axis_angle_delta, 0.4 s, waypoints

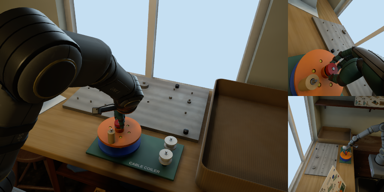R 472 -65 102, 0 1 -100, 89 46 0, 16, tips 8 25 103, 22 55 105, 3 51 104. Base. Camera -70 -318 613, 78 26 -56, 34 -94 4

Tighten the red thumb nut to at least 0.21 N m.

position: -0.2 0.2 0.0; rotation: -0.01 0.01 -1.00 27.6; gripper: 0.1; thumb: 1.0 3.7 -2.0; index: -0.5 -2.1 -0.8; middle: 0.1 -1.5 -0.9
base: 0.0 0.0 0.0
